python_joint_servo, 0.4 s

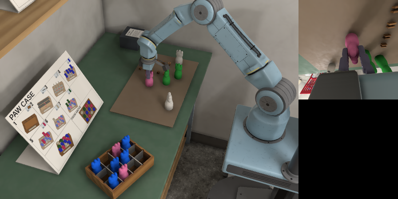R joints 22 50 10 89 -25 49 -22, 614 -158 877, 0 0 -100, 5 -100 0, 23. Torso joints 542. Base. Camera 202 998 1866, 24 -69 -68, -94 -34 1
arm.servo_j([0.387, 0.871, 0.176, 1.560, -0.429, 0.851, -0.387])
arm.gripper.move(0.023)
torso.move(0.542)
base.move(0.000, 0.000, 0.000)

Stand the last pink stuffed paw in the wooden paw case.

arm.servo_j([0.378, 0.758, 0.193, 1.554, -0.445, 0.989, -0.450])
arm.gripper.move(0.018)
